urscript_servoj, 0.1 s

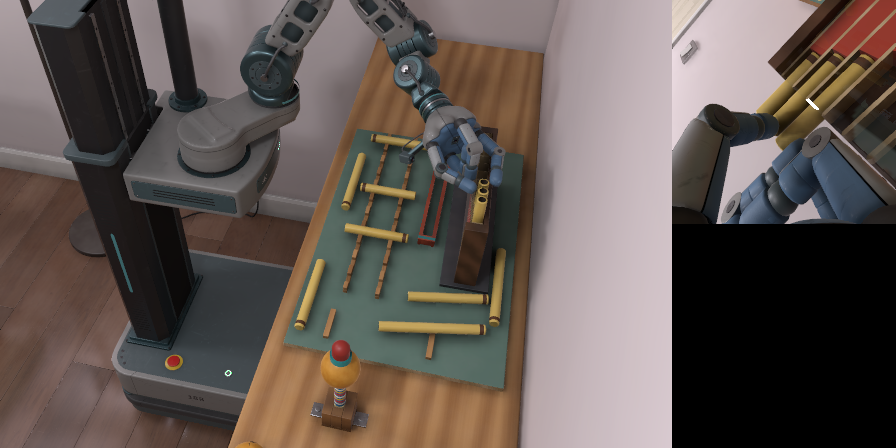R joints -51 50 23 122 61 -20 -44, 614 -146 1047, 55 -82 -17, 83 56 -1, 28, tips 0 -20 158, -23 0 94, 0 27 158, 17 0 122. Torso joints 534. Base. Camera 552 -1054 1877, -14 67 -73, 98 21 1
servoj([-0.8938, 0.8802, 0.3968, 2.1290, 1.0728, -0.3453, -0.7608])
rq_move(211)
set_thumb([0.000, -0.020, 0.158])
set_index([-0.023, 0.000, 0.094])
set_middle([0.000, 0.027, 0.158])
set_ring([0.017, 0.000, 0.122])
set_torso([0.534])
set_base([0.000, 0.000, 0.0000])

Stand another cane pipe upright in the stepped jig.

servoj([-0.8968, 0.8816, 0.3804, 2.1333, 1.0719, -0.3417, -0.7627])
set_index([-0.023, 0.000, 0.098])
set_ring([0.024, 0.000, 0.109])
